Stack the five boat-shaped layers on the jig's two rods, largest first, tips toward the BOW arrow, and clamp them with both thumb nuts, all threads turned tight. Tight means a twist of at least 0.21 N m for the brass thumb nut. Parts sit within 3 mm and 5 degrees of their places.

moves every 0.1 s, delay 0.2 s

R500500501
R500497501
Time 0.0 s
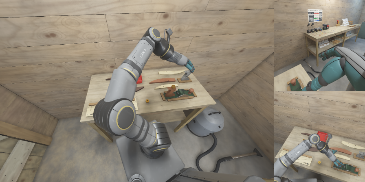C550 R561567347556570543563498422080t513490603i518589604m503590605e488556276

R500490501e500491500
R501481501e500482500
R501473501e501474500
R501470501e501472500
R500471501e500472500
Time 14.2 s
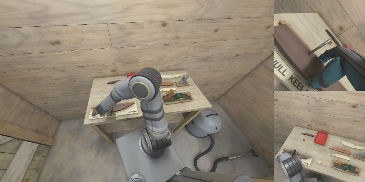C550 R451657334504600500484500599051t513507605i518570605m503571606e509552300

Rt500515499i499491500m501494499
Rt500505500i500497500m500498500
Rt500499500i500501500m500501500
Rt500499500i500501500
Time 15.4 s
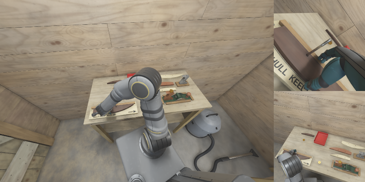C550 R451657334504600500484500599069t513499605i518581606m504580605e509552300

R500476502
R500458507m500498500
R501446514500499500500m500497500
R504448531500498500500
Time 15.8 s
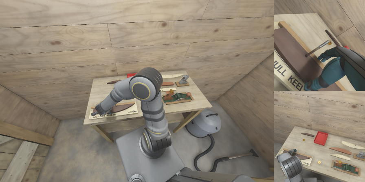C550 R451653335504600500485500599069t513499605i518579606m504583605e511549295

R507459547500497500500t500502500i500499500
R511475561500496500500t500501500i500501500
R513487569500496501500t500505500i500498500m500498500
R514495572500495501500t500501500i500499500
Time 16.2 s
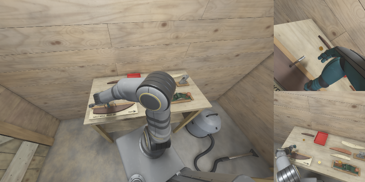C550 R453637347504600500482500598066t513500605i518579606m504580605e516547289

R514499571500495501500t500502500i500499500m500499500
R513500562t500509500i500495500m500496500
R511500549501497501500t500499500i500501500m500500499
R507500531t500506500i500497500m500497500
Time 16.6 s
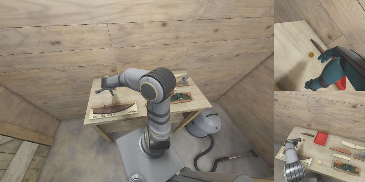C550 R456636366503600500478501597063t513503605i518578606m504578605e518550300

Rt500496500i500500499m500499500
Rm500499500
Ri500501500
hold
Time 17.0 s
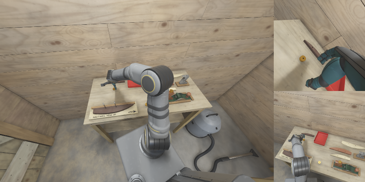C550 R459636376502600500476500597058t513505605i518575605m504576605e518552305

hold
hold
hold
R499499500
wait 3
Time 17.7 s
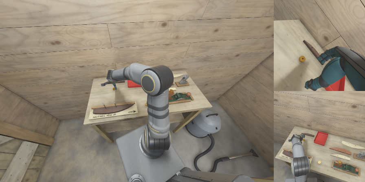C550 R458636376502600501476500597060t513503605i518576606m504576605e518552305

hold
B497497495
B489487481
B479474463
B470465449
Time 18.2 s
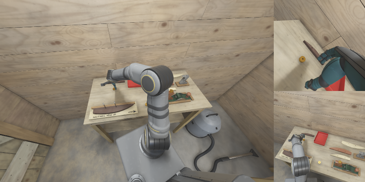C550 R459636376503600501476500597060t513503605i518576606m504576605e520552304

B467462444
B470466449
B480476464
B491488483
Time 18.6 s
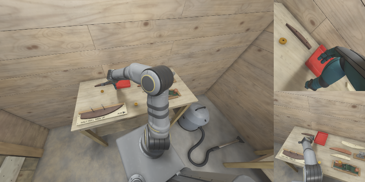C550 R458635376502600501476500597060t513503605i518576606m504576605e517552305

B497488493
B499477492
B497460485
B496448480
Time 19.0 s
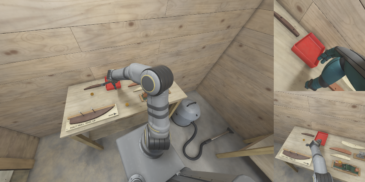C550 R459636376503600501476500597060t513503605i518576606m504576605e520552305

B495440477
B495437475
B495438476
B496444478
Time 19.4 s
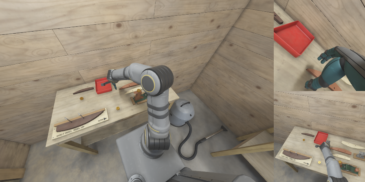C550 R458636376502600501476500597060t513503605i518576606m504576605e518552305

B497455482
B498469487
B499485494
hold
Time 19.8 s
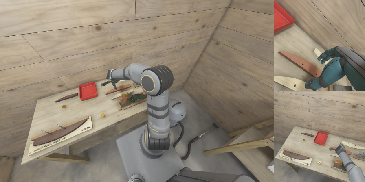C551 R458636376502600501476500597060t513503605i518576606m504576605e517552304

hold
hold
hold
R503500512500499500500
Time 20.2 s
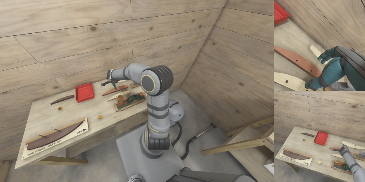C550 R458636376502600501476500597060t513503605i518576606m504576605e518552305

R505500524500498500500
R508500544500497501500
R511500558500496501500
R512500568500496501500
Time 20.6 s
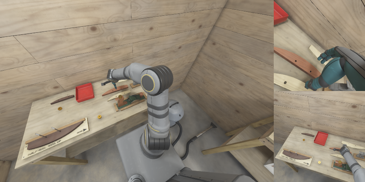C550 R459636380502600501474500597060t513503605i518576606m504576605e519554308

R513500572500495501500
R513500573500495501500
R513502572500495502500
R513513567500496501500
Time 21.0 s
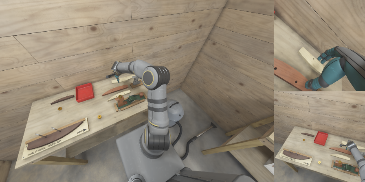C550 R462635401501600500470500595060t513503605i518576606m504576605e521565322

R512526558500497501500
R508536540
R505537523501499501500
R501526509
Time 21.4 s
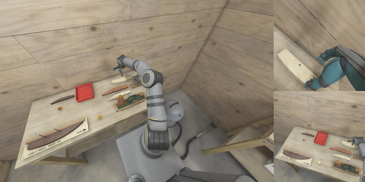C551 R466642422500600499465501594060t513503605i518576606m504576605e519583333

R501514503
hold
hold
hold
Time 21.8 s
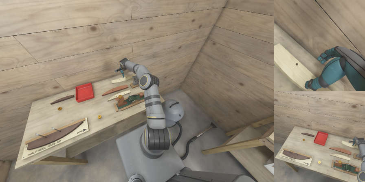C550 R467648425500600500465500594060t513503605i518576606m504576605e518587335

hold
R501509499500499499500e503505502
R502519498
R503529497500498499500
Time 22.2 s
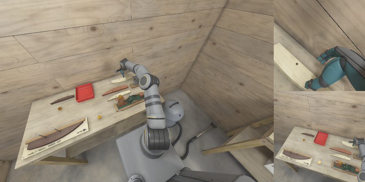C550 R467649425500600500465500594060t513503605i518576606m504576605e519587335

R502533498
R502530499
R501526499t500501500i500498500m500497501
R500519500t500503500i500496500m500495501
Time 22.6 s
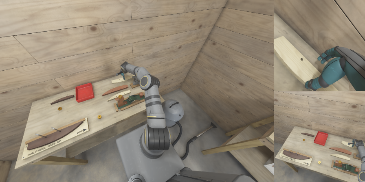C550 R468659424501600500463500593060t513503605i518576606m504576605e519590337

R500513500m500495500
R500508500t500503500i500496500m500495500
Rt500503500i500496500m500495500
Rt500503500i500496500m500495500
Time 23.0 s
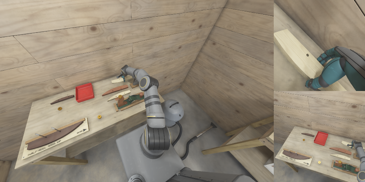C550 R467664424501600500463500593053t513505605i518573606m504571605e519593337

Rt500503500i500496500m500495500
Rt500503500i500496500m500500499
R501499500t500498500i500495500
Ri500495500
Rt500503500i500498500m500497500
